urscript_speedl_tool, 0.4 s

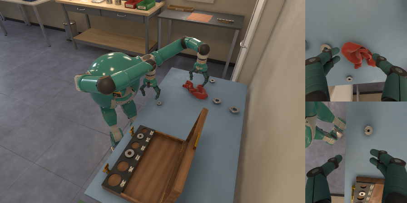R -16 807 951, -1 100 2, 96 1 -26, 67, tips 0 -43 145, 12 41 147, -12 41 146. L 314 769 1065, 0 100 0, -82 0 57, 79, tips 0 49 145, 12 -48 147, -12 -48 147. Base. Camera 931, 0 67 74, 100 0 0

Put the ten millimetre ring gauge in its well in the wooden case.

speedl(in_tool([0.115, 0.096, 0.081, 0.00, 0.00, -0.02]), a=5) # right
rq_move(118) # right
set_thumb([0.000, 0.000, 0.000]) # right
set_index([0.000, 0.000, 0.000]) # right
set_middle([0.000, 0.000, 0.000]) # right
speedl(in_tool([0.000, 0.000, 0.000, 0.00, 0.00, 0.00]), a=5) # left
rq_move(95) # left
set_thumb([0.000, 0.000, 0.000]) # left
set_index([0.000, 0.000, 0.000]) # left
set_middle([0.000, 0.000, 0.000]) # left
set_base([0.000, 0.000, 0.000])
